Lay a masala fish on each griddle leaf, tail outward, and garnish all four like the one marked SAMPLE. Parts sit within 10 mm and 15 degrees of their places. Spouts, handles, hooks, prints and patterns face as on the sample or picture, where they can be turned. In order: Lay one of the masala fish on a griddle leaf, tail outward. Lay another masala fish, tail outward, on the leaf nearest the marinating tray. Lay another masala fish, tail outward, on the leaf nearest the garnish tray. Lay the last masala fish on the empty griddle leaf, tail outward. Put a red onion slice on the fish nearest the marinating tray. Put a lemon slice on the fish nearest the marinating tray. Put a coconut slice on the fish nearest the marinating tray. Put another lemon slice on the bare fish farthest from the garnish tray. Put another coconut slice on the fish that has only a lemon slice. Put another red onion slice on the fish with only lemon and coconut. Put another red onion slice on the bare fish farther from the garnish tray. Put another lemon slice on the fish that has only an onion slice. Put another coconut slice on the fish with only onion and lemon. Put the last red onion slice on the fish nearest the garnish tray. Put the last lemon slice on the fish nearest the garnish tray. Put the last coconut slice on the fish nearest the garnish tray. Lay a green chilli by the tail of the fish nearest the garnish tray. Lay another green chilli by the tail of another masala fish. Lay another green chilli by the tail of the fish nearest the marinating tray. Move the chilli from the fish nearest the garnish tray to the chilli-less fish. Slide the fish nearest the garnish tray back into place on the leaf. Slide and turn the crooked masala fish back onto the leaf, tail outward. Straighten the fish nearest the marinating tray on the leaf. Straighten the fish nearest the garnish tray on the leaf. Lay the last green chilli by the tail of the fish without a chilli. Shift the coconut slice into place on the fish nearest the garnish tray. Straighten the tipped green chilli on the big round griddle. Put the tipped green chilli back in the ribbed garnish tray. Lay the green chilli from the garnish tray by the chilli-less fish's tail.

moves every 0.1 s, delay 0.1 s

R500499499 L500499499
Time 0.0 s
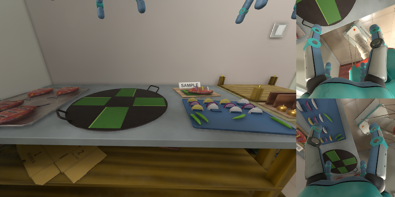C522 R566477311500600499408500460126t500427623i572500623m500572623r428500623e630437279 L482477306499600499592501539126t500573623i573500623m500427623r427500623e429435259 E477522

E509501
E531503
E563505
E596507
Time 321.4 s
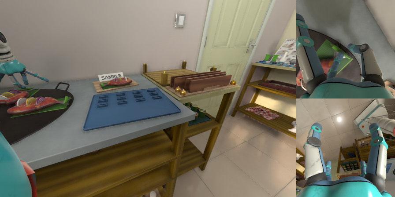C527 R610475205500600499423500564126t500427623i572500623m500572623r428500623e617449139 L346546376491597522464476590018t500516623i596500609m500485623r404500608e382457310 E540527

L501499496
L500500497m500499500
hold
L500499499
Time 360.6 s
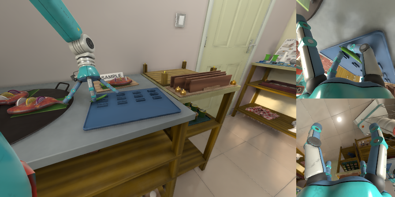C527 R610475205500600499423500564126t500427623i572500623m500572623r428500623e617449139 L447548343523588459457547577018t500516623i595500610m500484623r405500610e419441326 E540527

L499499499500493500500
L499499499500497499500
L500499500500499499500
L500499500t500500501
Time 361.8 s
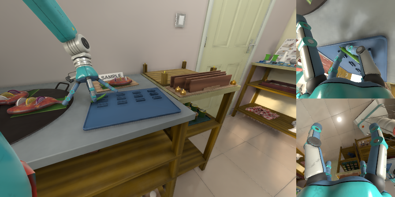C527 R610475205500600499423500564126t500427623i572500623m500572623r428500623e617449139 L447548343527588461450547573009t500510624i594500610m500488624r405500610e417441325 E540527

Lt500491494i495500504m500514492r505500504
Lt500491495i494500505r506500505
L500500499i494500505m500512494r506500505
Li495500504r505500504
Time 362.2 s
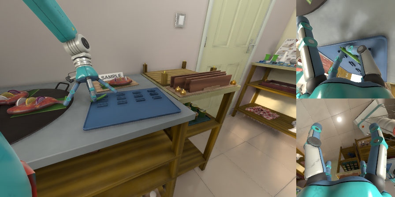C527 R610475205500600499423500564126t500427623i572500623m500572623r428500623e617449139 L447548343527588461450547573007t500510623i590500614m500490622r410500614e417441325 E540527

hold
hold
hold
hold
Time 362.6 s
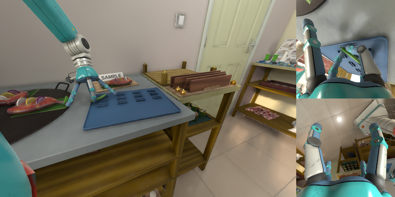C527 R610475205500600499423500564126t500427623i572500623m500572623r428500623e617449139 L447548343527588461450547573007t500510623i585500618m500490622r414500617e417441325 E540527

L499497500501500501500
L499495500502500502500
L500492500506501504500
L501491499510502507500e502482492
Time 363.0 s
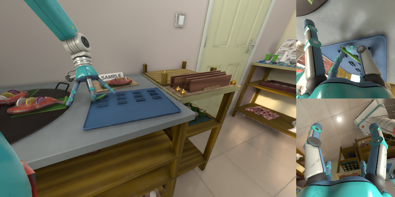C527 R610475205500600499423500564126t500427623i572500623m500572623r428500623e617449139 L447547343524591465449542575007t500510623i585500618m500490622r415500617e418438324 E540527

L501491498516503511500e507476489
L501493497520503513500e519472489
L502495497518503511500e526476491
L501497498514503509500e520485494
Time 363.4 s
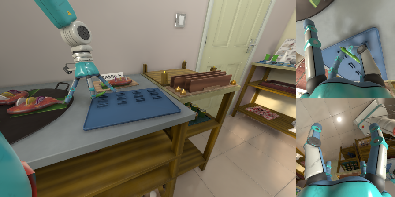C527 R610475205500600499423500564126t500427623i572500623m500572623r428500623e617449139 L447545343508599486448516584007t500510623i585500618m500490622r415500617e421430321 E540527

L499498499512502508500
L500498499512502507500
L501498498512502507500
L501499498513502507500
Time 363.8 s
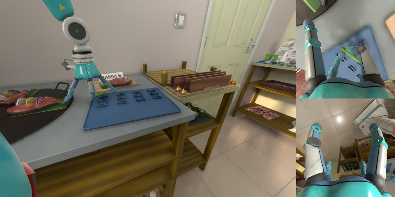C527 R610475205500600499423500564126t500427623i572500623m500572623r428500623e617449139 L447544342495600507452492587007t500510623i585500618m500490622r415500617e427425318 E540527

L500500499514502507500e501503502
L500500500514502507500e498506505
L501500500514502507500e497510507
L501501499517503509500e498517511
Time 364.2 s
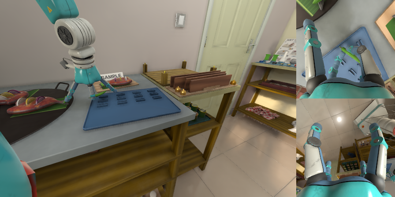C527 R610475205500600499423500564126t500427623i572500623m500572623r428500623e617449139 L448544342486596525456472585007t500510623i585500618m500490622r415500617e427426319 E540527

L501502498521503510500e504524516
L501501499519502507500e507523515
L501501499513501505500e509519511
L500501499507501503500
